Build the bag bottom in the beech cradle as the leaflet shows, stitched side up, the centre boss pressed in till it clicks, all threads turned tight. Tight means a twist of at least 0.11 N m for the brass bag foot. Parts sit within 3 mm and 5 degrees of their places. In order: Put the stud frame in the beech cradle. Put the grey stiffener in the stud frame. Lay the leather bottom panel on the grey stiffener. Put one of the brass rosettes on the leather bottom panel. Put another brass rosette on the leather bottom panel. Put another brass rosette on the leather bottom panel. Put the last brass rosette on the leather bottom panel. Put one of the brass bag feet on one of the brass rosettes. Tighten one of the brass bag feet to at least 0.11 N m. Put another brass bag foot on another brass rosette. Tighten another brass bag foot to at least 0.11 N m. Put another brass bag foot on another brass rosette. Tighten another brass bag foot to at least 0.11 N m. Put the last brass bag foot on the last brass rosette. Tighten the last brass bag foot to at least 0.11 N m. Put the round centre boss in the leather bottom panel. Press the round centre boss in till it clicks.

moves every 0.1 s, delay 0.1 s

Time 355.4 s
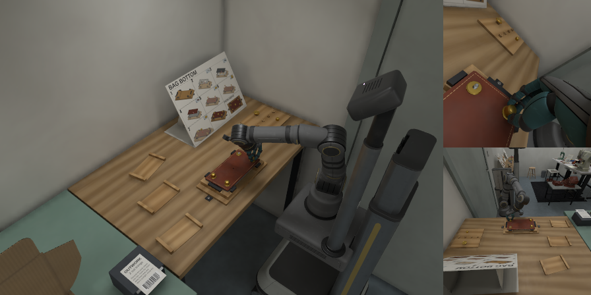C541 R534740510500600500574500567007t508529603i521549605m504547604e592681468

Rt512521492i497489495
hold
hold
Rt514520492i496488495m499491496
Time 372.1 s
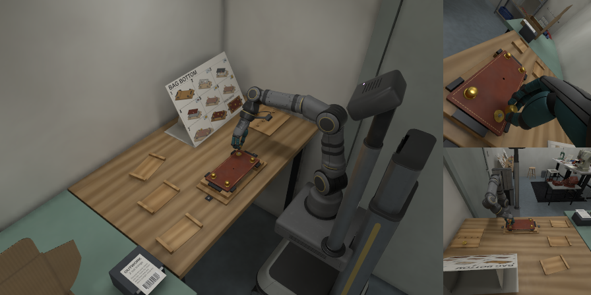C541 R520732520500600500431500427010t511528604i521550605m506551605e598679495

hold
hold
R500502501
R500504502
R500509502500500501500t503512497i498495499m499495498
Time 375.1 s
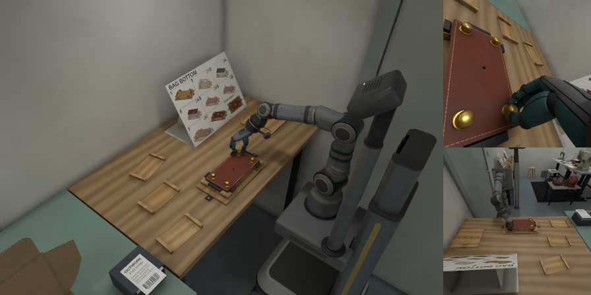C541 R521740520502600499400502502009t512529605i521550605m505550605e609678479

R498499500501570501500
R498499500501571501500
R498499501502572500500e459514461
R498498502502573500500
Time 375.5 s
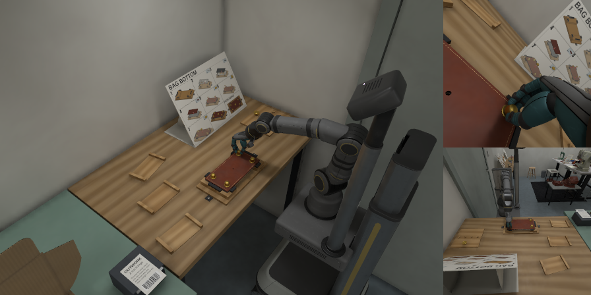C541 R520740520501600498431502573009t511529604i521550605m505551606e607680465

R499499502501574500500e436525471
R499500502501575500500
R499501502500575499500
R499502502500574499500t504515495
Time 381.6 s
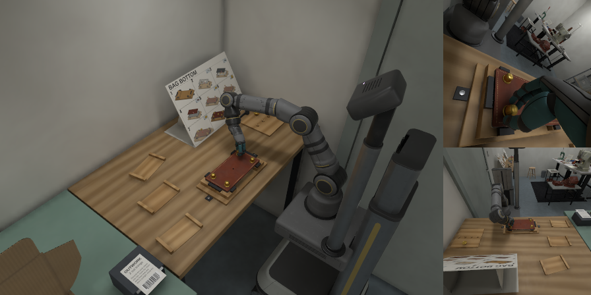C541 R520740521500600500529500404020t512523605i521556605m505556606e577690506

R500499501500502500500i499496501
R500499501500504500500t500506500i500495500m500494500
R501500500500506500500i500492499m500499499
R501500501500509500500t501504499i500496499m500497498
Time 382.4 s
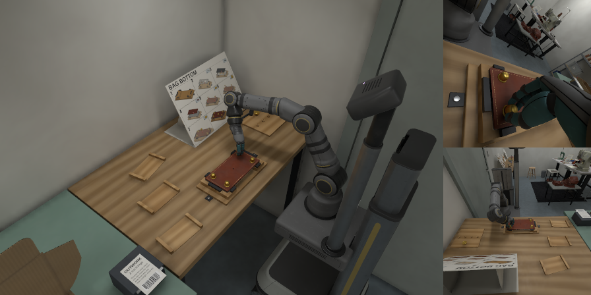C541 R520740521500600500508500400011t512528605i520551606m506552606e580688505

R500499500500562500500t502510497
R500499501500569500500
R500499501500571500500t502512496i498494498m499493497
R501499501500572500500t502513496i498493498
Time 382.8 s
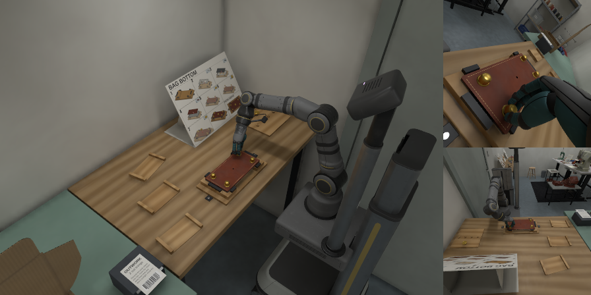C541 R520740520501600500442501418011t513528605i521551605m506551606e591681498

R501499501500572500500t502515495m499493497
R501499501500572501500
R500499501500572501500
R500499501500571501500i499492497e521504457
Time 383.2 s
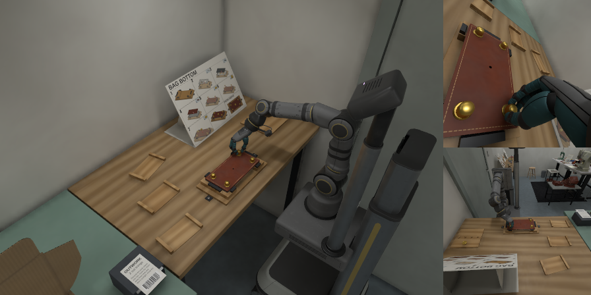C541 R520740520501600500401501486010t513528605i520552606m505550606e606677484

R499499501501570501500
R499499501501570501500e490508453
R498499500501571500500
R498499501501572500500
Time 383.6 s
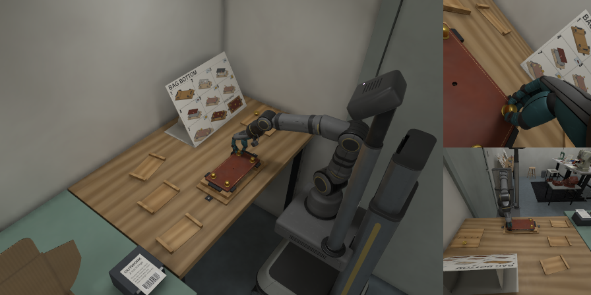C541 R521740520501600499415501553010t513528605i520551605m505550606e610679471

R499499501501573500500e454513472
R499498502502573500500
R499498502501573500500e434525477
R499499502501573499500
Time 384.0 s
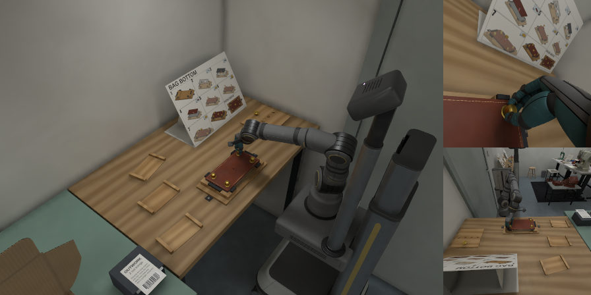C541 R520740520500600499490501600010t512528605i520551605m505550605e598683460

R499500501500573499500
R499500501499573499500
R500500501499570499500e437534525
R500500501499552499500
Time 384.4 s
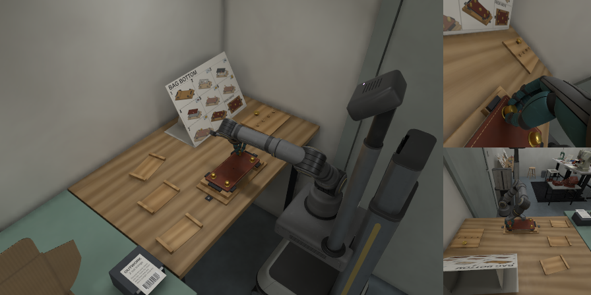C541 R520740520499600501567500574010t511527605i520550605m505550605e574694456

hold
hold
hold
hold
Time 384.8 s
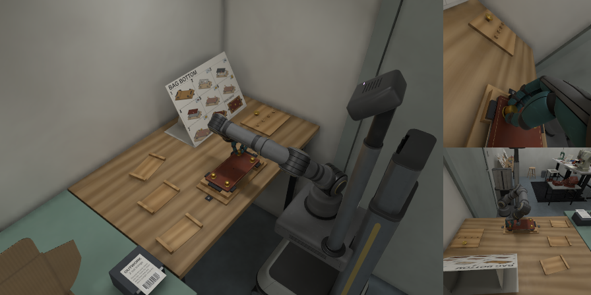C541 R520740520501600501588499547010t511527605i520550605m505550605e563700462

hold
R500500501500500500500
Rt505516495i499494499
hold
hold
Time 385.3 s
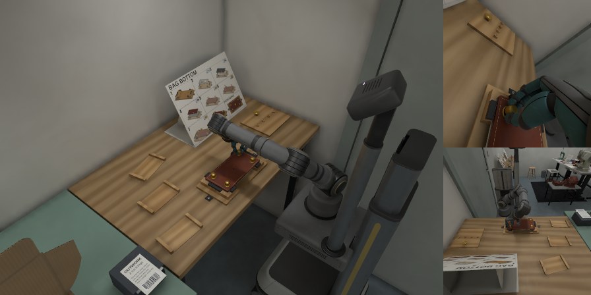C541 R520740520501600501589499546010t511527605i520550605m505550605e563700462

R500498501499498501500t503510497i499496499m500496499
R500498501498495501500t500502500i500499500m500499500
R500497501498488501500t500499500i500501500m500501500
R500498500499480500500t500499500i500502500m500502500
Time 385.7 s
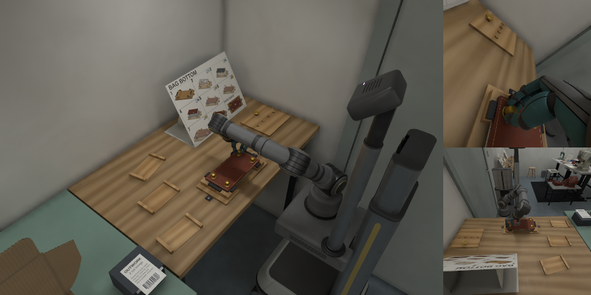C541 R520740521500600500587500549012t511526605i521550606m505550606e563700462

R500498500500466500500t500499499i500502499
R500498500500453500500t500498500i500503500m500503500
R500498500500441500500t500496500i500504500m500505500e559465492
R500498500500434500500t501498500m500504499
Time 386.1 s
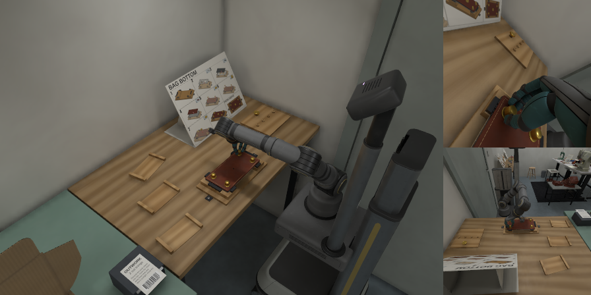C541 R520740521500600500562500578016t511524605i521553605m505553606e571695458

R500499500500430500500
R500502500500429500500e571469522
R500504501500429500500
R499504500500430500500
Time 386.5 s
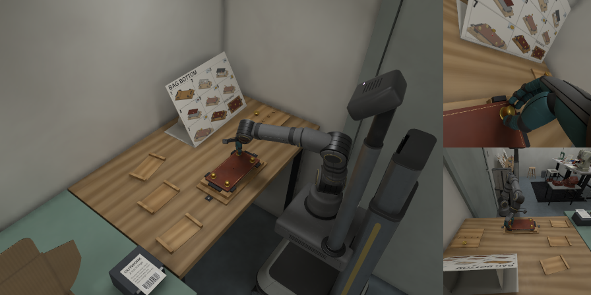C541 R520739521500600500499500600021t512523605i521555606m505556605e594683461

R499502500500431500500
R500501501500432501500
R500500502500433501500
R500500503500433501500
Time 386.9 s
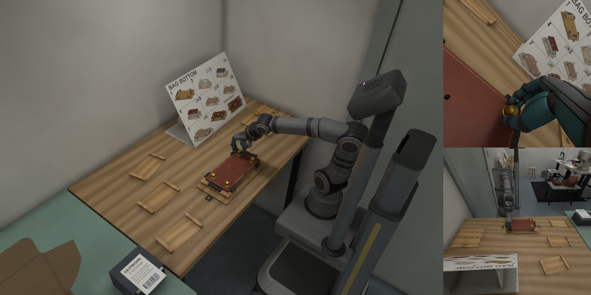C541 R520740520501600499422501562021t512523605i521556606m505556605e609679469

R499499502500432501500
R499499502500430502500
R499498501500429502500
R499497501499429502500
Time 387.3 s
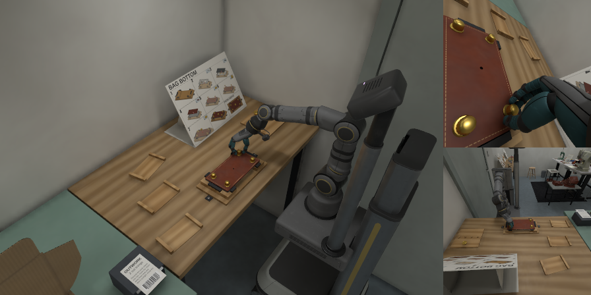C541 R521740520502600500400502491021t512523605i521556606m505556605e609677481

R499497501499429502500
R499498501499429501500
R499498501499429501500
R500498501499428500500
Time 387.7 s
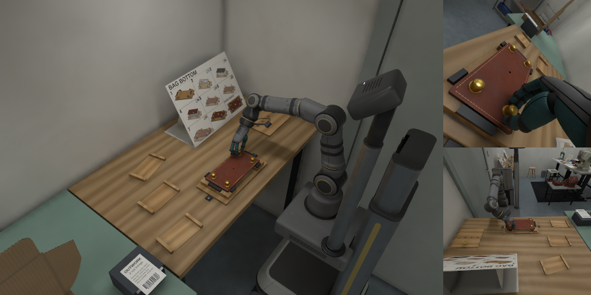C541 R520740520500600501437501422021t512523605i521556606m505556605e596679493

R500498501499429500500
R501499501499431500500
R501499501499448500500
R501499501499469500500
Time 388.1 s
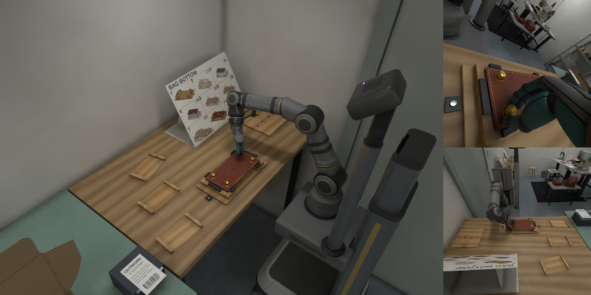C541 R520740520500600501503501400021t512523605i521556606m505556605e581686504

hold
hold
hold
hold
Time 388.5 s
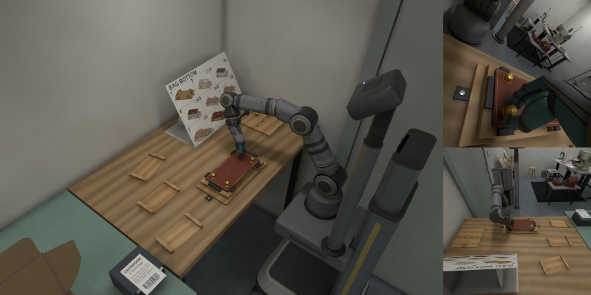C541 R520740520500600500530500404021t512523605i521556606m505556605e577689506

R500500501500501499500t500506500i499494500m500496501
R500500501500502499500
R500500500500504500500t500506500i500494500m500495500
R500499500500506500500t500501500m500494500
R500499500500509500500i500499499m500494499
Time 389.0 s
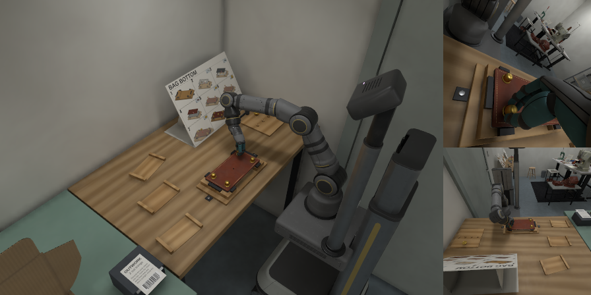C541 R520740521500600500528500404013t512526605i520551606m505553606e577689506

R500500501500514500500t501505499i499496499m500499499
R500500501500525500500t501511497i499494498m500498498
R500500501500537500500t501513496i499493498m500497498
R500499500500551500500m500496498
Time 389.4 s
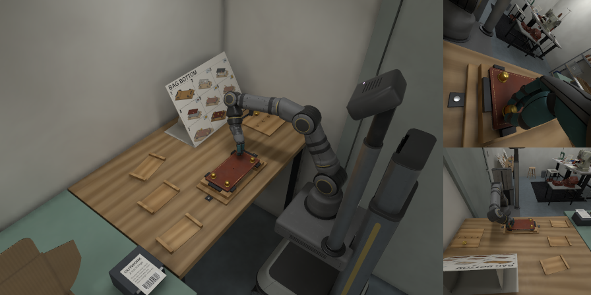C541 R520740520500600500508500400011t512527605i521550606m505551605e579688505

R500499500500562500500t502511497m500496498
R500499500500569500500i498493498
R500499501500571500500t503512496m500495498
R501499501500572500500t504514495i498492497
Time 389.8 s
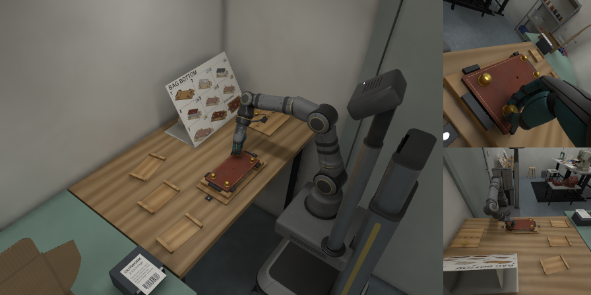C541 R520740520501600500452500413010t511528605i521549606m505550605e591681498

R500499501500572501500t504515495m499494498
R501499501500573501500
R500499501500572501500
R500499501500570501500e522503459
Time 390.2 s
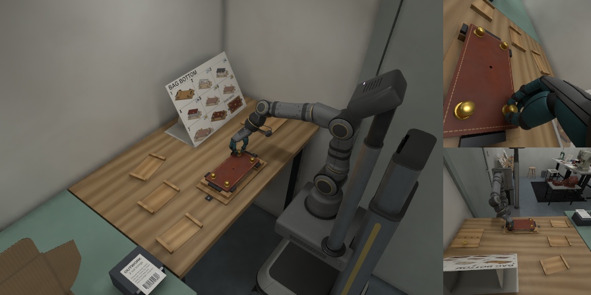C541 R520740520501600500403501476009t511528604i521549606m505550605e606677484

R499498501501568501500
R499499501501567500500e492507457
R498499501501568500500
R498499501501569500500
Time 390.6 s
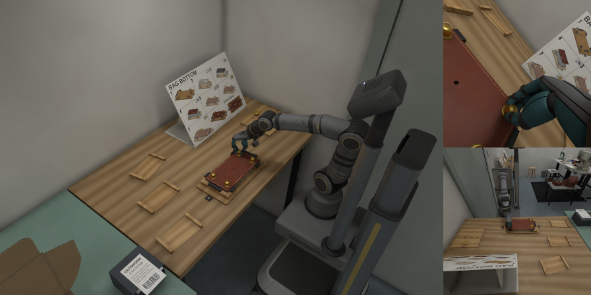C541 R521740520501600499419501559009t511529604i521550606m505550605e611678471

R499499501501571500500e459509478
R499498502501573500500
R499497502501573500500t505514495i497491497e438519482
R499497502501573499500
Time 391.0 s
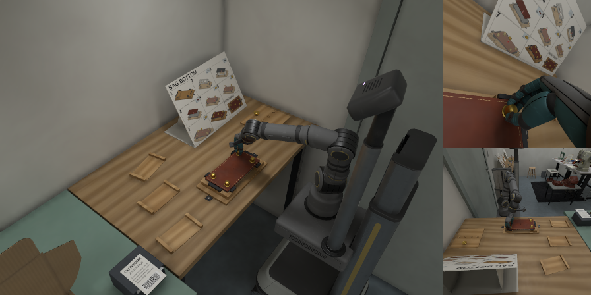C541 R520740520500600499476501597009t511529604i521549605m505550605e599681463

R499499501500573499500
R500501501499573499500
R500502501499572499500e432537519
R500501501499556499500
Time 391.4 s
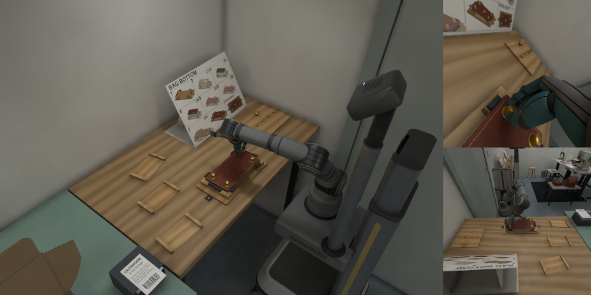C541 R520740520499600500564500577009t512528605i520549606m504549605e576692457

R500499501499534499500
hold
hold
hold
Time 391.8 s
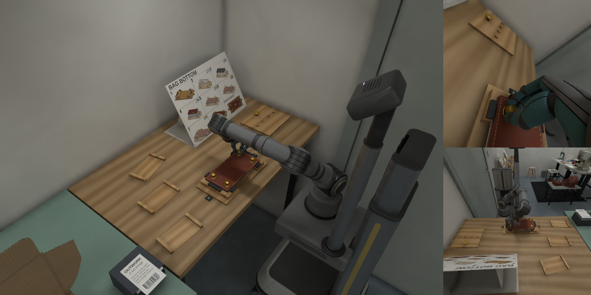C541 R520740520501600500588499547009t512528604i520549606m504549605e564699463

hold
R500498501499498501500t502510497i499494498m500497498
R500498501499495501500t501502500i500499500m500499500
R500498501500489501500t500499500i500501500m500501500
R500498501500481500500t500498500i500501500m500501500
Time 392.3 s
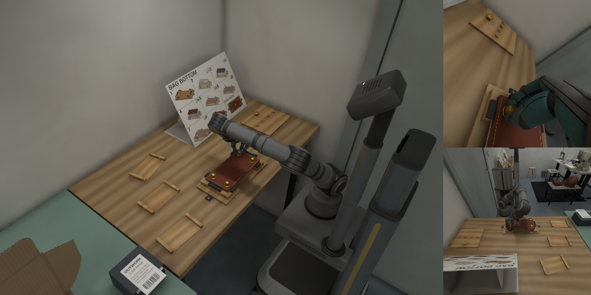C541 R520740520500600500588500547009t512528604i521550606m504550605e564699463

R500499501500466500500t500498500i499502500m500502500e529481489
R500499501500453500500t500498500i499502500m500502500
R500499501500441500500t500496500i500505500m500504500
R501499500501434500500m501504500e571461509
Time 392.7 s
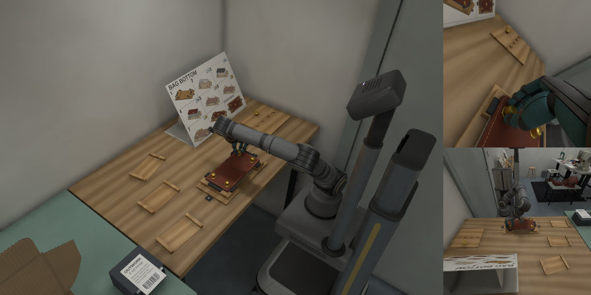C541 R520740521500600499568501573015t512525605i520552606m504552605e572693460

R501500500500431500500t501499500m501503500e573465517
R500503500500430500500m501501500e568474517
R499504500500430500500
R499503500500429500500i500499500
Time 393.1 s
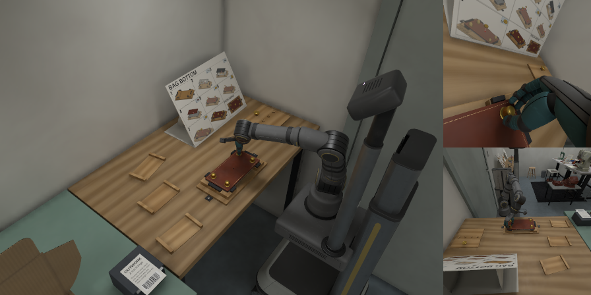C541 R520739521500600499499501600021t513523605i520556606m505556605e594682463

R500501500500430500500
R500500501500432501500
R500500502500433501500
R500499503500433502500
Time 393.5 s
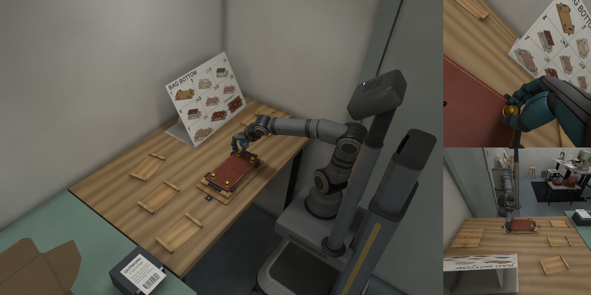C541 R520740520501600499428502570020t513523605i520556606m505556605e609679469

R499499503500432501500
R499498502500431502500
R498498501500429502500
R498497501499429502500
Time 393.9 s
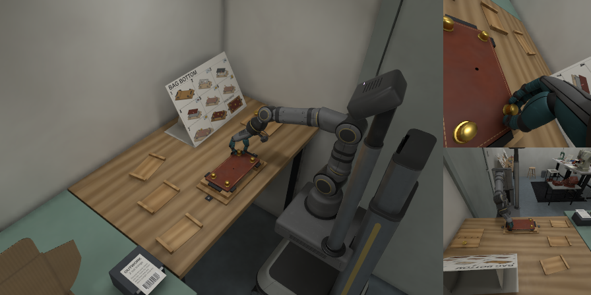C541 R521740520502600500400502501020t513523605i520555606m505556605e609677481

R499497501499428502500
R499498501498428501500
R500498501498428501500
R500498501499429500500
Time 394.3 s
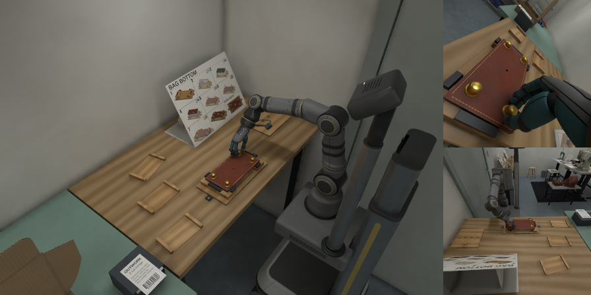C541 R520740520501600501430501429020t513523605i520555606m505556605e596679493

R501498501499429500500
R501499501499431500500
R500499501499448500500
R500499501499469500500
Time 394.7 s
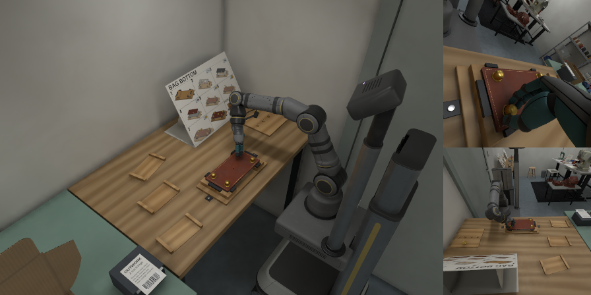C541 R520740520500600500503500400020t513523605i520555606m505556605e581686504

hold
hold
hold
hold
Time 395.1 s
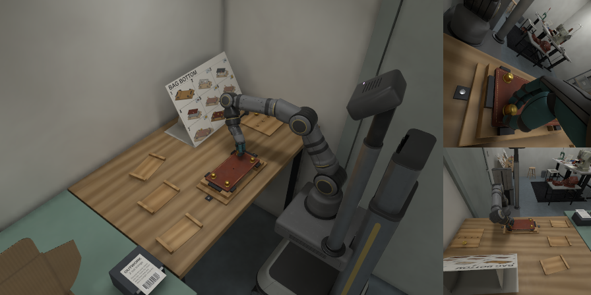C541 R520740521500600500530500404020t513523605i520555606m505556605e577690506

R500499500500502500500t500506500i500493500m500495500
R500499500500503500500
R501499500500504500500t500506500i499492499m500494500
R501500501500505500500t500501500i499497499m500494500
R500500501500508500500m500494500
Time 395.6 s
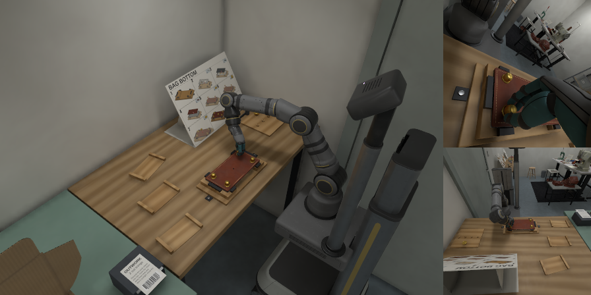C541 R520740520500600500528500404013t513526605i521551607m505552606e577689506

R500500501500514500500t501507498i499494498m500498499
R500500501500525500500t501512496i499492497m500497497
R500499501500537500500t502517495i498490497m499495496
R500499501500551500500t502512496i498492497m499495497
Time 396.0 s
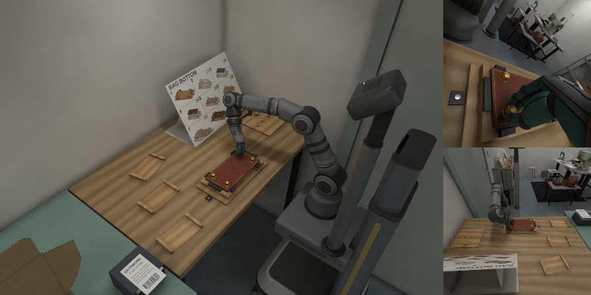C541 R520740520500600500513500401011t512527605i521550606m506550606e579688505

R500499501500562500500t503512497i498492498
R501499500500569500500
R501499500500572500500t504513496i498491497
R501499500500572500500t504515495i498491497
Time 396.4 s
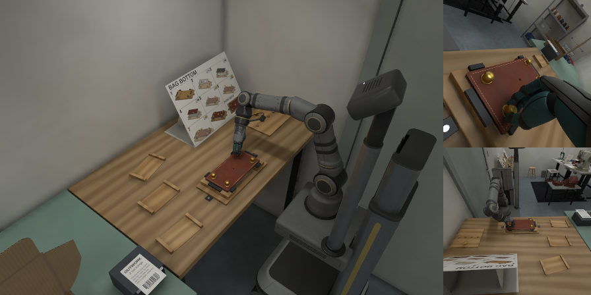C541 R520740520500600500452500412010t511527605i521550606m505549605e591681498

R501499500500572500500t504517495i498490497m500495498
R501499500500572501500t504516495
R500499500500572501500
R500499500500570501500t505516495i497490496e522503459
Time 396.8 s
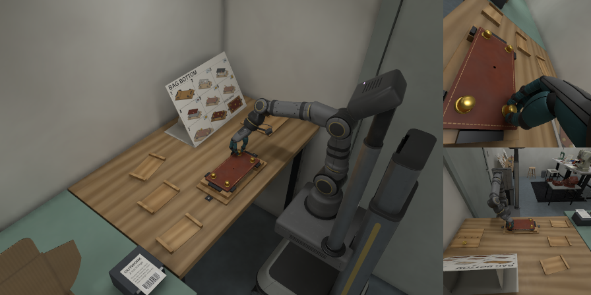C541 R520740521501600500403501476009t511528605i521550606m505549605e606677485

R499499500501568501500
R499499500501567500500
R498499500501567500500e480507462
R498499500501569500500
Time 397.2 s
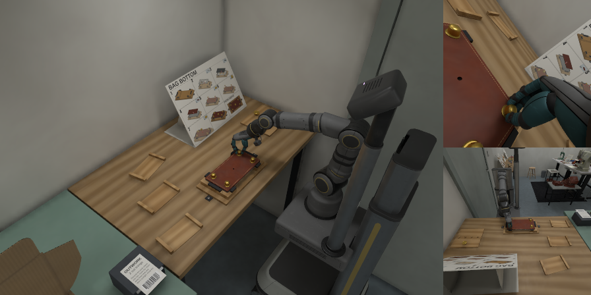C541 R521740520501600498414501552009t511528605i521550606m505549605e611678472

R498499501502571500500
R499498501502573499500e450510486
R499497502502573499500
R500498502501573499500
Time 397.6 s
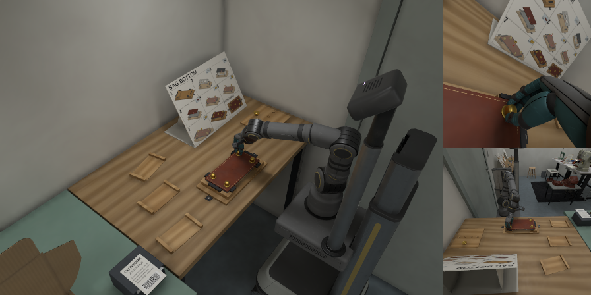C541 R520740520500600499476501597009t511528605i520550606m505549605e600681463

R500499501500573499500
R499501501499573499500t506517495
R499501501499572499500e430540514
R499501501499556499500
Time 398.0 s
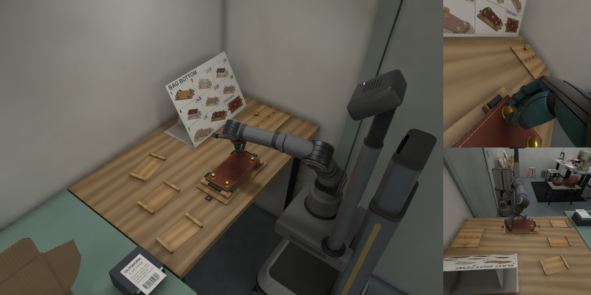C541 R520740520499600500556500583009t511527605i520549606m505549605e577691458

R499500501499533499500
R499499501499514499500
hold
hold
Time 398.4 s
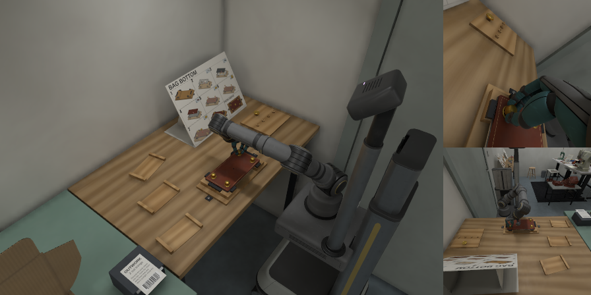C541 R520740520500600500588500547009t511528605i520550606m505549605e564698463

Rt507516494
R500500501500500500500
hold
hold
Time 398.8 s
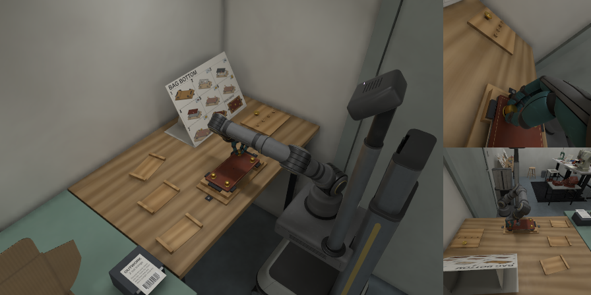C541 R520740520500600500589500546009t511528605i520550606m505550605e564699463

hold
R500498501499497500500t505512496i498492497m500496498
R500497501499494500500t502504499i499497499m500499499
R499497501499488500500t500499500i500501500m500501500
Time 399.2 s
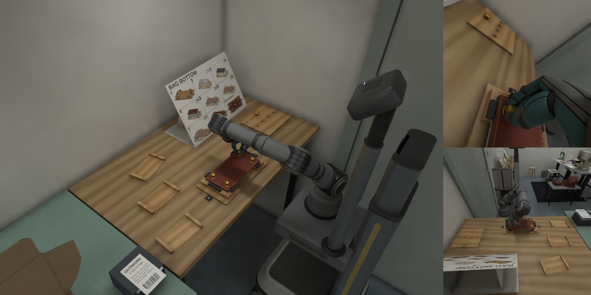C541 R520741520500600501589500546009t511528605i520550606m505549605e564699463

R499498500499480500500t500499500i500501500m500502500
R499498500500466500500t500499500i500502500m500502500
R500498500500452500500t500498500i500502500m500502500e545472489
R501498500500441500500t501495500i500506499m500505500
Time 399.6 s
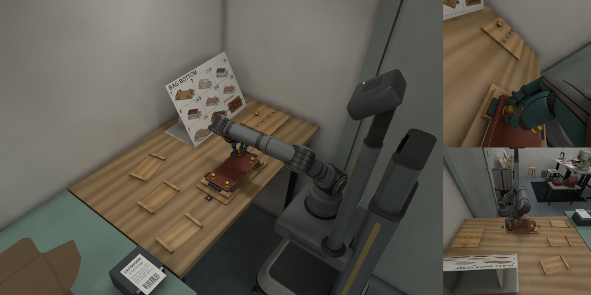C541 R520740520500600500578500563014t511526605i520552606m505552605e568696461

R501498501500434500500t501497500i500504499m500505500
R500500501500431500500e572466516
R499502500500430500500m501500500e567475516
R499504500500429500500t501500500i500499500
